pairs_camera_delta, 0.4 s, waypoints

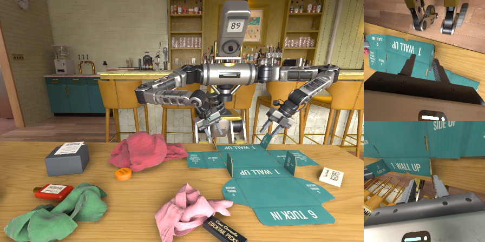R 158 65 926, 44 76 48, -88 47 6, 44. L 409 60 938, -45 78 44, 89 44 13, 44. Base. Camera 402, 0 -96 -28

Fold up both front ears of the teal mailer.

R: position x=+52 y=+18 z=+9 rotation rx=-9.6 ry=+7.7 rz=+0.1 grip=-1 | L: position x=-51 y=+19 z=+4 rotation rx=-9.6 ry=-7.4 rz=-1.0 grip=-1 | base forward=+0 left=+0 turn_left=+0.0
